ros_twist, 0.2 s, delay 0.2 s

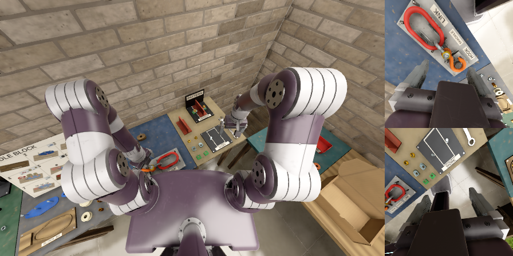R 356 -209 286, 0 0 -100, 0 -100 0, 94. L 226 249 171, 0 0 -100, -91 41 0, 94. Base. Camera 10 -1 882, 53 -1 -85, -2 -100 0

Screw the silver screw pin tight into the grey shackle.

right_twist: {linear: {x: 0.000, y: 0.000, z: 0.000}, angular: {x: 0.00, y: 0.00, z: 0.00}}
right_gripper: {position: 0.094}
left_twist: {linear: {x: -0.002, y: -0.002, z: 0.015}, angular: {x: 0.00, y: 0.00, z: 0.00}}
left_gripper: {position: 0.094}
cmd_vel: {linear: {x: 0.000, y: 0.000}, angular: {z: 0.00}}
